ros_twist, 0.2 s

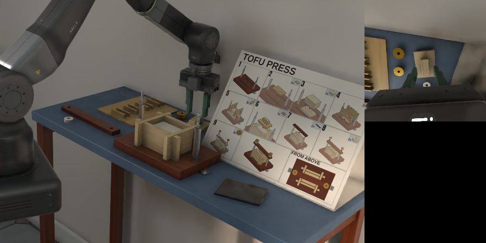R 648 115 58, 0 0 -100, 56 -83 0, 42. Camera -157 -1283 698, 44 81 -39, 89 -45 7

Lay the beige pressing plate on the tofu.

twist: {linear: {x: -0.005, y: -0.008, z: -0.069}, angular: {x: 0.00, y: 0.00, z: 0.00}}
gripper: {position: 0.042}
